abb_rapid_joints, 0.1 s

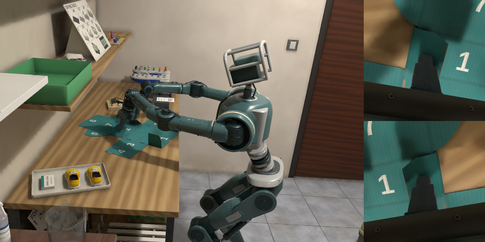R joints 89 20 -83 60 72 -82 46, 659 -143 848, 33 -3 -94, -10 -100 -1, 0. L joints 89 0 -79 40 70 -80 35, 671 24 849, 33 -4 -94, -10 -100 0, 0. Torso joints 246. Base. Camera -78 1632 1630, 23 -90 -38, -96 -28 7
T_ROB_R: MoveAbsJ [88.8,19.6,-82.6,59.9,71.9,-81.6,46.0], vmax, fine, tool0;
T_ROB_R: g_MoveTo 0.0;
T_ROB_L: MoveAbsJ [88.5,-0.4,-78.8,40.1,69.6,-79.7,34.5], vmax, fine, tool0;
T_ROB_L: g_MoveTo 0.0;
Set_torso [246.2];
Set_base [0.0,0.0,0.0];

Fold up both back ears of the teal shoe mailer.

T_ROB_R: MoveAbsJ [87.0,18.2,-82.9,59.3,70.6,-80.0,47.1], vmax, fine, tool0;
T_ROB_R: g_MoveTo 0.3;
T_ROB_L: MoveAbsJ [86.6,-1.7,-79.2,39.4,68.4,-78.0,35.4], vmax, fine, tool0;
